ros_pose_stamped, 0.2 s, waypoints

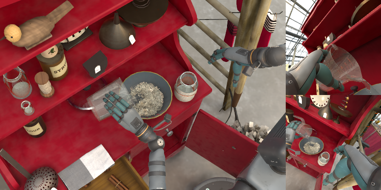R 385 -125 304, 4 23 -97, 100 -10 2, 96, tips 15 -12 123, 21 106 124, 4 107 126, -12 107 122, -28 105 102. L 620 176 157, 98 1 -19, -19 -19 -96, 96, tips 16 14 122, 21 -110 122, 4 -108 125, -13 -104 122, -28 -101 104. Camera 156 559 1446, 29 -33 -90, -71 -70 3
right_pose: {position: {x: 0.3853, y: -0.1247, z: 0.3038}, orientation: {x: -0.734, y: -0.669, z: -0.093, w: 0.069}}
right_gripper: {position: 0.0960}
right_thumb: {thumb_x: 0.0149, thumb_y: -0.0121, thumb_z: 0.1230}
right_index: {index_x: 0.0213, index_y: 0.1057, index_z: 0.1239}
right_middle: {middle_x: 0.0042, middle_y: 0.1066, middle_z: 0.1255}
right_ring: {ring_x: -0.0125, ring_y: 0.1066, ring_z: 0.1217}
right_little: {little_x: -0.0277, little_y: 0.1048, little_z: 0.1019}
left_pose: {position: {x: 0.6198, y: 0.1756, z: 0.1569}, orientation: {x: -0.599, y: 0.488, z: -0.486, w: 0.408}}
left_gripper: {position: 0.0960}
left_thumb: {thumb_x: 0.0159, thumb_y: 0.0142, thumb_z: 0.1221}
left_index: {index_x: 0.0208, index_y: -0.1095, index_z: 0.1216}
left_middle: {middle_x: 0.0039, middle_y: -0.1076, middle_z: 0.1254}
left_ring: {ring_x: -0.0126, ring_y: -0.1037, ring_z: 0.1222}
left_little: {little_x: -0.0275, little_y: -0.1008, little_z: 0.1042}

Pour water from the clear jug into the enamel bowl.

right_pose: {position: {x: 0.3852, y: -0.1250, z: 0.3029}, orientation: {x: -0.734, y: -0.669, z: -0.093, w: 0.070}}
right_thumb: {thumb_x: 0.0152, thumb_y: -0.0126, thumb_z: 0.1226}
right_index: {index_x: 0.0213, index_y: 0.1064, index_z: 0.1240}
right_middle: {middle_x: 0.0033, middle_y: 0.1069, middle_z: 0.1255}
right_ring: {ring_x: -0.0130, ring_y: 0.1067, ring_z: 0.1218}
right_little: {little_x: -0.0276, little_y: 0.1050, little_z: 0.1020}
left_pose: {position: {x: 0.6198, y: 0.1784, z: 0.1569}, orientation: {x: -0.617, y: 0.475, z: -0.497, w: 0.383}}
left_gripper: {position: 0.0928}
left_thumb: {thumb_x: 0.0132, thumb_y: -0.0209, thumb_z: 0.1251}
left_index: {index_x: 0.0209, index_y: -0.0868, index_z: 0.1265}
left_middle: {middle_x: 0.0044, middle_y: -0.0888, middle_z: 0.1272}
left_ring: {ring_x: -0.0122, ring_y: -0.0951, ring_z: 0.1239}
left_little: {little_x: -0.0278, little_y: -0.1020, little_z: 0.1031}
